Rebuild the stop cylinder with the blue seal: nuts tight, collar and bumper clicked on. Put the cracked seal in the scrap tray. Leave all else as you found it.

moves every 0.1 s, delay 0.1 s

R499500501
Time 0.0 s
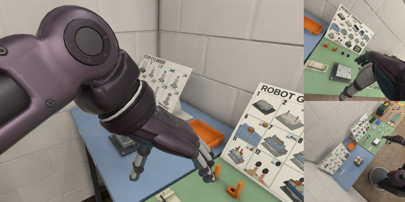C526 R506553297500600500598500518080t513490603i518589604m503590605r489590602l476588586e443535244

R499498501
R499495501e500496500
R499490501e500491500
R499486501e500485499
R499482501e500481499
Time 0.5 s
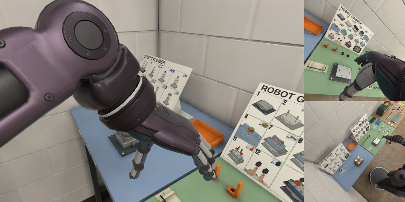C526 R506551297500600500598500518080t513490603i518589604m503590605r489590602l476588586e443533244

R499477501e500478500
R499473501e500477502
R499472501e499477503
R499472501e499477503
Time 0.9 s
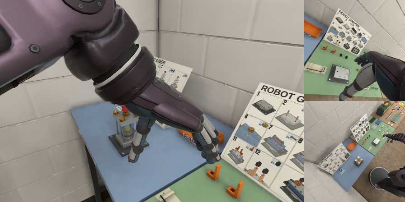C526 R506543297500600500598500518080t513490603i518589604m503590605r489590602l476588586e443525244

R499475501e500477501
R499477501e500477500
R499478501e500477499
R499476501e500477500
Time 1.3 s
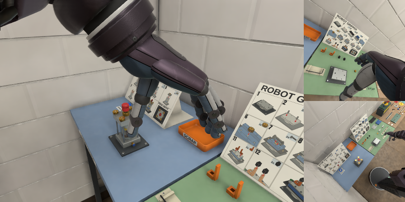C526 R506533297500600500598500518080t513490603i518589604m503590605r489590602l476588586e443516245

R498477502e500477499
R499477501e500477500
R499478501e500477499
R499476501e500477500
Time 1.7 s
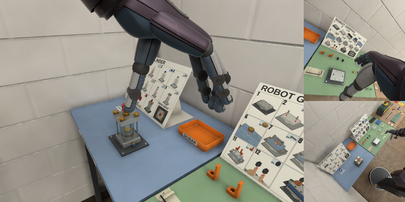C526 R506524297500600500598500518080t513490603i518589604m503590605r489590602l476588586e443507245

R499477501e500477500
R499476501e500477500
R499478501e500477499
R499477501e500477500
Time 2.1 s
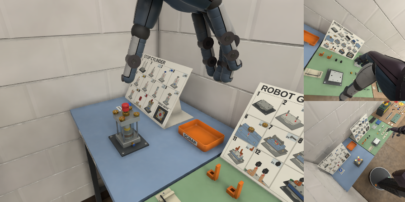C526 R506514297500600500598500518080t513490603i518589604m503590605r489590602l476588586e443498245

R499476501e500477501
R498477501e500478500
R498477502e500478500
R499478501e500478500
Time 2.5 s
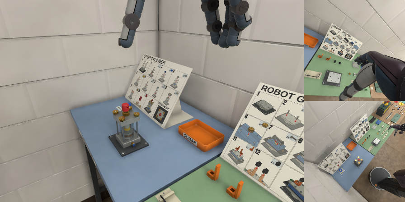C526 R506505297500600500598500518080t513490603i518589604m503590605r489590602l476588586e443489245

R499478501e500478500
R499479501e500478499
R499478501e500478499
R499477501e500478500
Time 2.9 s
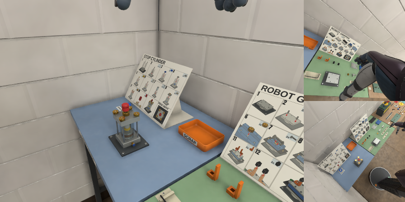C526 R506497297500600500598500518080t513490603i518589604m503590605r489590602l476588586e443480245

R499477501e500478500
R499477502e500478500
R499479502e500477499
R498482502e500478497
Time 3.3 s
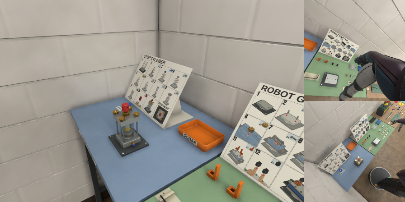C526 R506488297500600500598500518080t513490603i518589604m503590605r489590602l476588586e443471245

R498486501e500482496
R499491501e500489497
hold
R499499501
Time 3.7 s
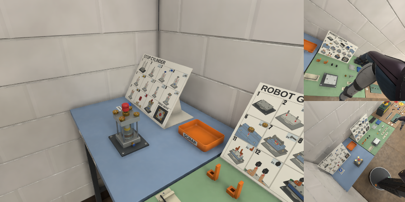C526 R506482297500600500598500518080t513490603i518589604m503590605r489590602l476588586e443464244

hold
hold
hold
B500503502
B501511508
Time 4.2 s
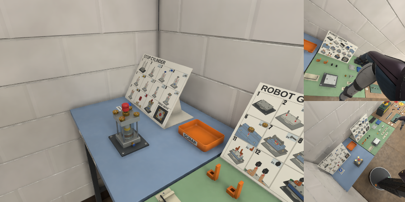C526 R506482297500600500598500518080t513490603i518589604m503590605r489590602l476588586e443464244

B503523516
B504536524
B504546531
B505555537
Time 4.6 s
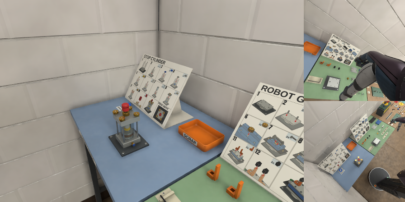C526 R505482310500600501598500522080t513490603i518589604m503590605r489590602l476588586e444464256

B505562542
B506567544
B505569546
B506569547
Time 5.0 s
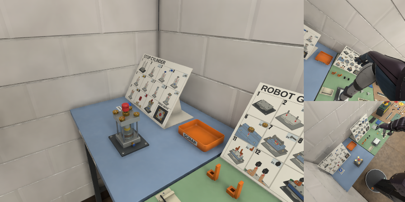C526 R498482351499600500594500533080t513490603i518589604m503590605r489590602l476588586e444464289

B505566546
B505563543
B505556538
B505548532
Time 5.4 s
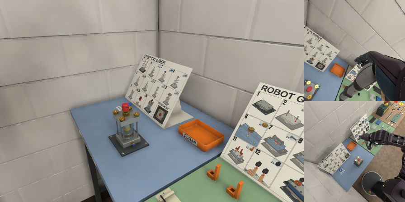C526 R485482395500600500589500545080t513490603i518589604m503590605r489590602l476588586e440464325

B504538526
B502527518
B501514510
hold
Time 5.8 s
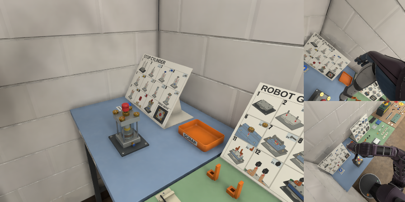C526 R474482421500600499586500552080t513490603i518589604m503590605r489590602l476588586e435464347

hold
hold
hold
hold
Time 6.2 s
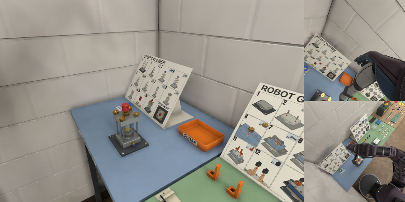C526 R474482420499600500585500552080t513490603i518589604m503590605r489590602l476588586e434464349

hold
hold
hold
R499499500
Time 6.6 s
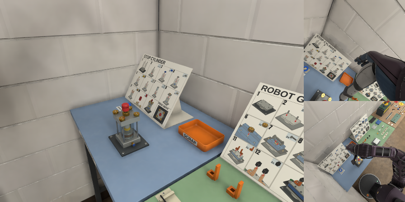C526 R473482421500600500585500552080t513490603i518589604m503590605r489590602l476588586e434464349

hold
hold
R498500501
R497501503502501501500
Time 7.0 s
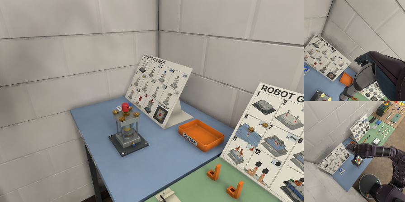C526 R473482421500600500585500552080t513490603i518589604m503590605r489590602l476588586e434464349

R495503507505501504500
R493505512509502507500
R490507516513504511500e504502496
R487508520517506515500e504502494
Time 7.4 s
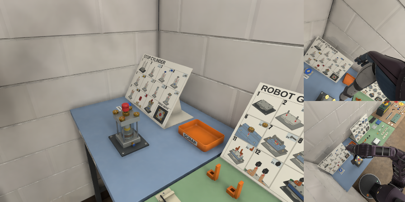C526 R472483423495600506586501551080t513490603i518589604m503590605r489590602l476588586e435464348

R483508523521507519500e506504493
R480507526523509524500e509507492
R477505527525512530500e510508492
R476501527527514536500e511508490
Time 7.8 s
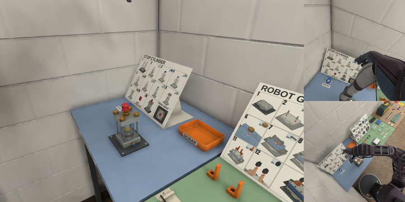C526 R465486433472590533589511544080t513490603i518589604m503590605r489590602l476588586e437466346

R475498526528517542500e512509488
R477494524527520548500e512510488
R481490520526522555500e513511488
R487488516524523561500e513513487
